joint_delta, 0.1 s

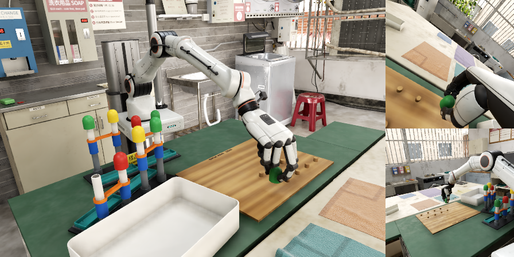R joints -6 50 61 -8 32 -9, 896 114 899, 6 1 -100, 99 12 6, 30, tips 22 40 176, 33 90 178, 9 92 178, -14 59 81, -31 59 74. Torso joints 478. Base. Camera 1417 -451 1317, -82 46 -34, 50 86 -6

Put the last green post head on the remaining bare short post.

R541458542555506424485t500509498i500496498m500495498r500502498l500500499 B500500500
